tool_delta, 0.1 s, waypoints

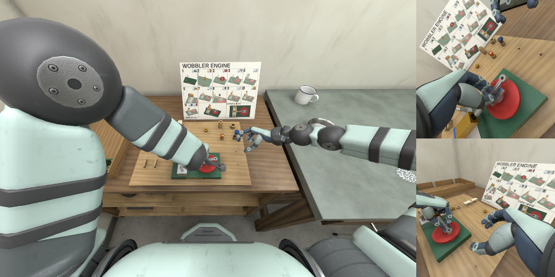R 137 456 316, -67 70 -26, -36 0 93, 44, tips 12 11 104, 20 68 105, 5 68 105, -8 34 55. L -14 513 282, 5 100 -1, -8 -1 -100, 3, tips 13 -31 105, 20 -48 105, 6 -47 105, -8 -36 47. Base. Head 0 53. Camera 596, 0 80 60, 100 0 0

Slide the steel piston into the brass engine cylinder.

R500500500500499500499t499499500i500500500m500500500r500500500 L496501499499495499497t501487495i499505498m499508496r500500500 B500500500 E498500
